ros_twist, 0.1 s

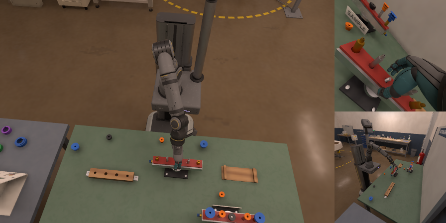R 525 82 103, 0 -1 -100, 100 2 0, 46, tips 12 10 105, 18 68 105, 3 69 105. Base. Camera 900 58 1109, -54 -5 -84, -11 99 1

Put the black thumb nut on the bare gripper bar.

twist: {linear: {x: -0.021, y: -0.012, z: 0.154}, angular: {x: 0.00, y: 0.00, z: -0.04}}
gripper: {position: 0.046}
thumb: {thumb_x: 0.000, thumb_y: 0.000, thumb_z: 0.000}
index: {index_x: 0.000, index_y: 0.000, index_z: 0.000}
middle: {middle_x: 0.000, middle_y: 0.000, middle_z: 0.000}
cmd_vel: {linear: {x: 0.000, y: 0.000}, angular: {z: 0.00}}
